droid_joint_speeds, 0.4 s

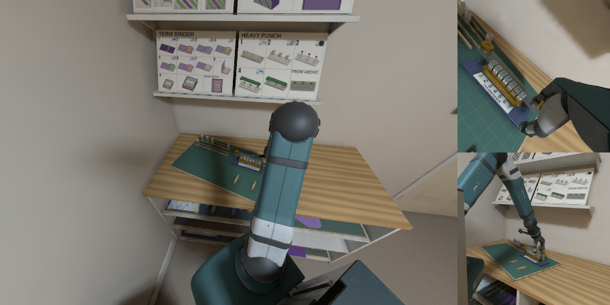R joints 45 25 122 -4 0, 435 -353 101, 0 0 -100, 71 -71 0, 22, tips 15 19 124, 15 69 125, 6 43 74. Torso joints 663. Base. Head -30 44. Camera 11 134 770, 63 -36 -69, -49 -87 0

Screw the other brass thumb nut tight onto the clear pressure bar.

[0.08, 0.12, -0.21, 0.06, -0.01, 0.74, 0.000, 0.000, 0.000, 0.001, 0.006, 0.001, 0.000, 0.000, 0.000, 0.000, 0.001, 0.000, 0.006, 0.00, 0.00]
